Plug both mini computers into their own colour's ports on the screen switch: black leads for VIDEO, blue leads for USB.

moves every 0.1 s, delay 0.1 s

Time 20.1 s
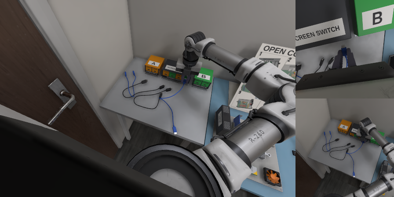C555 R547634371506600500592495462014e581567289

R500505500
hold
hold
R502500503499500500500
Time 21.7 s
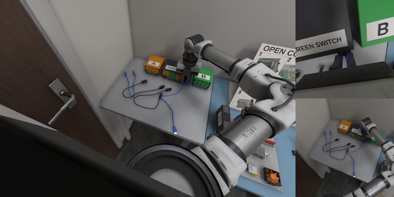C555 R550637376505600500592495462014e580569293

hold
R502500503502500499500
R501500500500500499510
R500500499500500499509
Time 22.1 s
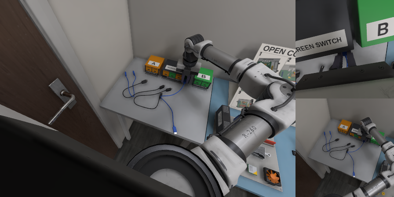C555 R549637376506600499592494462014e579568292

hold
hold
hold
hold
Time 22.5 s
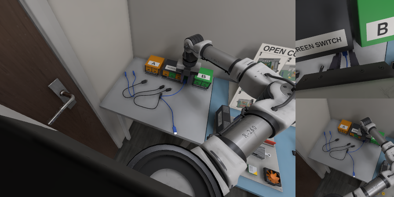C555 R549637376506600500592494461023e580568292

hold
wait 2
R499489500
R499477500
R498471500
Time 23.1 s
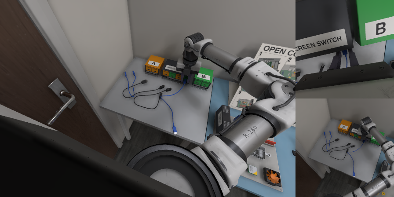C555 R549632376507600500592494462023e579566292

R498473500500504500500
R499482501501523500500
R500494500503542500500
R500500500504552500500
